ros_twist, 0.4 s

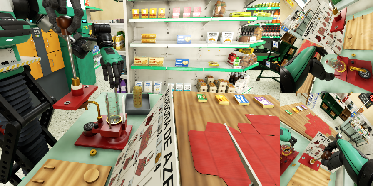R 449 -187 1247, 0 0 -100, 100 1 0, 19, tips 15 29 124, 23 62 125, 6 63 125, -10 43 56, -22 42 51. L 468 13 1036, -1 -2 -100, -64 77 0, 76, tips 15 -1 124, 24 -92 126, 6 -92 125, -10 -41 66, -22 -39 60. Camera 691 -558 1255, -16 90 -41, 99 17 -1

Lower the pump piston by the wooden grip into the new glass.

right_twist: {linear: {x: 0.013, y: 0.091, z: -0.001}, angular: {x: 0.00, y: 0.00, z: 0.00}}
right_gripper: {position: 0.003}
right_thumb: {thumb_x: 0.000, thumb_y: 0.000, thumb_z: 0.000}
right_index: {index_x: 0.000, index_y: 0.000, index_z: 0.000}
right_middle: {middle_x: 0.000, middle_y: 0.000, middle_z: 0.000}
right_ring: {ring_x: 0.000, ring_y: 0.000, ring_z: 0.000}
right_little: {little_x: 0.000, little_y: 0.000, little_z: 0.000}
left_twist: {linear: {x: -0.092, y: 0.174, z: 0.043}, angular: {x: 0.02, y: -0.03, z: 0.00}}
left_gripper: {position: 0.076}
left_thumb: {thumb_x: 0.000, thumb_y: 0.000, thumb_z: 0.000}
left_index: {index_x: 0.000, index_y: 0.000, index_z: 0.000}
left_middle: {middle_x: 0.000, middle_y: 0.000, middle_z: 0.000}
left_ring: {ring_x: 0.000, ring_y: 0.000, ring_z: 0.000}
left_little: {little_x: 0.000, little_y: 0.000, little_z: 0.000}
